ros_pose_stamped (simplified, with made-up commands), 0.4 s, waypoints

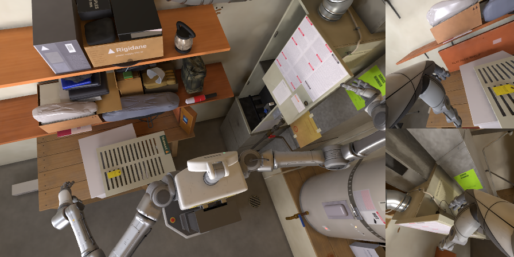R 234 -616 1743, 90 25 -35, 11 -92 -37, 89, tips 10 -2 134, 25 103 137, 7 104 135, -12 105 131. L 219 701 1061, 20 -14 -97, -94 -32 -15, 104, tips 9 10 133, 25 -112 135, 6 -113 135, -11 -113 131. Camera -68 211 2460, 34 -18 -92, -27 -96 9
right_pose: {position: {x: 0.2337, y: -0.6163, z: 1.7427}, orientation: {x: -0.821, y: 0.056, z: -0.535, w: 0.191}}
right_gripper: {position: 0.0891}
right_thumb: {thumb_x: 0.0100, thumb_y: -0.0016, thumb_z: 0.1342}
right_index: {index_x: 0.0246, index_y: 0.1033, index_z: 0.1370}
right_middle: {middle_x: 0.0066, middle_y: 0.1041, middle_z: 0.1353}
right_ring: {ring_x: -0.0116, ring_y: 0.1046, ring_z: 0.1313}
left_pose: {position: {x: 0.2185, y: 0.7007, z: 1.0607}, orientation: {x: -0.802, y: 0.584, z: -0.124, w: 0.005}}
left_gripper: {position: 0.1037}
left_thumb: {thumb_x: 0.0088, thumb_y: 0.0097, thumb_z: 0.1332}
left_index: {index_x: 0.0249, index_y: -0.1125, index_z: 0.1348}
left_middle: {middle_x: 0.0065, middle_y: -0.1126, middle_z: 0.1353}
left_ring: {ring_x: -0.0113, ring_y: -0.1133, ring_z: 0.1313}

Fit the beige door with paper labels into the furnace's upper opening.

right_pose: {position: {x: 0.2253, y: -0.6167, z: 1.7264}, orientation: {x: -0.791, y: 0.186, z: -0.538, w: 0.226}}
right_gripper: {position: 0.0895}
right_thumb: {thumb_x: 0.0097, thumb_y: -0.0015, thumb_z: 0.1342}
right_index: {index_x: 0.0246, index_y: 0.1038, index_z: 0.1355}
right_middle: {middle_x: 0.0066, middle_y: 0.1040, middle_z: 0.1353}
right_ring: {ring_x: -0.0116, ring_y: 0.1050, ring_z: 0.1312}
left_pose: {position: {x: 0.2178, y: 0.7013, z: 1.0604}, orientation: {x: -0.802, y: 0.584, z: -0.124, w: 0.005}}
left_thumb: {thumb_x: 0.0088, thumb_y: 0.0091, thumb_z: 0.1336}
